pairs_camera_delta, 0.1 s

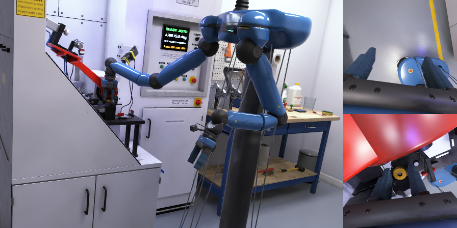R -396 -94 2064, -11 97 21, 95 5 30, 34. L 99 212 1412, -49 87 0, -20 -11 97, 94. Base. Camera 1457, 11 -97 -21

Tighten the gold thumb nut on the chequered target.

R: position x=+0 y=+0 z=+0 grip=-34 | L: position x=+0 y=+0 z=+0 | base forward=+0 left=+0 turn_left=+0.0
